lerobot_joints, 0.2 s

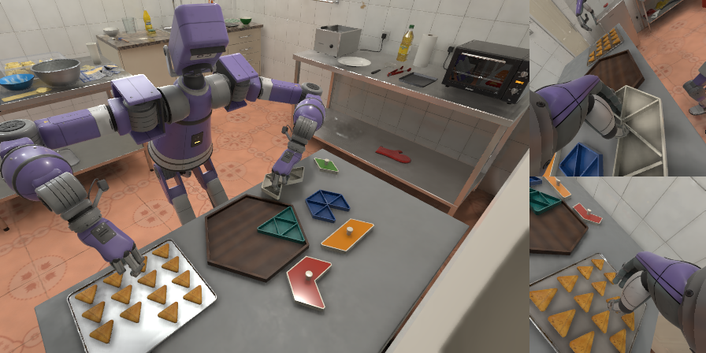R joints 101 97 -76 110 97 -52 -9, 435 -422 1007, 0 0 -100, 94 33 0, 34, tips 15 22 125, 23 71 125, 6 71 125, -10 40 66. L joints 89 64 -71 123 93 -58 -28, 396 128 940, 0 0 -100, -16 99 0, 31, tips 15 -17 125, 23 -61 125, 7 -67 125, -10 -43 55. Torso joints 434. Base. Camera 949 -449 1602, -58 53 -62, 66 75 2
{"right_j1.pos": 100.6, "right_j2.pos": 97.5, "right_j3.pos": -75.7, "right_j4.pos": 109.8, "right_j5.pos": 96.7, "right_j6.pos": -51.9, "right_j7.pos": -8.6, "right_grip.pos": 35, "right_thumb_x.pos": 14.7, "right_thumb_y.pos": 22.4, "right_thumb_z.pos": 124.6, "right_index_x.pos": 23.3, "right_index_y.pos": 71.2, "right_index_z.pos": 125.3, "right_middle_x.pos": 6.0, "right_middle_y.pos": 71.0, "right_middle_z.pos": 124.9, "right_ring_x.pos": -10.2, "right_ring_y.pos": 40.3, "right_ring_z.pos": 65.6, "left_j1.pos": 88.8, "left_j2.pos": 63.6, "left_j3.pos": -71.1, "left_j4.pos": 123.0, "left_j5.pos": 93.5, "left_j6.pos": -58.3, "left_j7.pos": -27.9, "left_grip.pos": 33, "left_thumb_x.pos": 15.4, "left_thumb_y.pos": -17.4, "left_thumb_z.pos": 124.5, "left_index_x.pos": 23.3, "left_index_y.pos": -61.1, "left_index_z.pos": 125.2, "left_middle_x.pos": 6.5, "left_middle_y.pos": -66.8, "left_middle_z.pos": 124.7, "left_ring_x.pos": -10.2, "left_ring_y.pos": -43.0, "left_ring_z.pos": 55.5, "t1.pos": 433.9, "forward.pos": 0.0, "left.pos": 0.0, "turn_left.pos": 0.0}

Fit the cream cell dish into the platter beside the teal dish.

{"right_j1.pos": 100.5, "right_j2.pos": 97.5, "right_j3.pos": -75.8, "right_j4.pos": 109.8, "right_j5.pos": 96.8, "right_j6.pos": -51.8, "right_j7.pos": -8.7, "right_grip.pos": 35, "right_thumb_x.pos": 14.8, "right_thumb_y.pos": 21.7, "right_thumb_z.pos": 124.5, "right_index_x.pos": 23.3, "right_index_y.pos": 71.3, "right_index_z.pos": 125.3, "right_middle_x.pos": 6.0, "right_middle_y.pos": 71.1, "right_middle_z.pos": 124.8, "right_ring_x.pos": -10.2, "right_ring_y.pos": 40.3, "right_ring_z.pos": 65.7, "left_j1.pos": 91.3, "left_j2.pos": 55.9, "left_j3.pos": -73.0, "left_j4.pos": 119.7, "left_j5.pos": 95.4, "left_j6.pos": -61.5, "left_j7.pos": -32.5, "left_grip.pos": 18, "left_thumb_x.pos": 16.3, "left_thumb_y.pos": -36.2, "left_thumb_z.pos": 121.0, "left_index_x.pos": 22.3, "left_index_y.pos": -53.0, "left_index_z.pos": 123.3, "left_middle_x.pos": 5.6, "left_middle_y.pos": -58.8, "left_middle_z.pos": 121.9, "left_ring_x.pos": -10.1, "left_ring_y.pos": -42.2, "left_ring_z.pos": 56.2, "t1.pos": 434.3, "forward.pos": -0.1, "left.pos": 0.0, "turn_left.pos": 0.0}
